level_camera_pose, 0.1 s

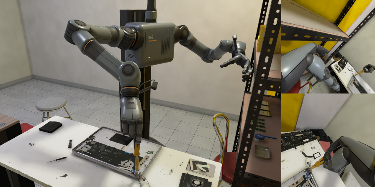R -14 408 600, 0 100 -6, 5 -6 -100, 7, tips 17 29 123, 25 60 125, 6 45 63, -14 43 56. L 448 287 1006, -76 38 -52, -60 -12 79, 96, tips 17 13 122, 29 -106 124, 6 -107 125, -18 -107 121. Camera 582, 0 38 92, 100 -1 0
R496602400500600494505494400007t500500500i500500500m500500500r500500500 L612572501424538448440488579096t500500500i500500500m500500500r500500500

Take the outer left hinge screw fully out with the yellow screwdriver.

R496602400496600494462493408000t504518494i498482492m500500501
